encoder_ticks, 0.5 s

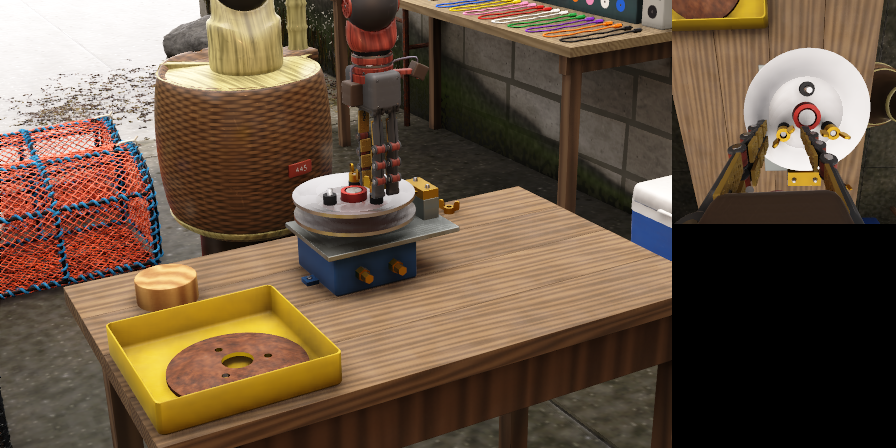R joints 19 34 22 72 0 52 85, 685 -223 173, 0 0 -100, -97 23 0, 50. Torso joints 265. Base. Camera 1846 -1271 727, -71 59 -37, 65 76 -4
2262,2431,2298,2868,2047,2638,3010,50,265,0,0,2048

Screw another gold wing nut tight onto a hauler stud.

2264,2428,2302,2868,2051,2634,2269,50,265,0,0,2048
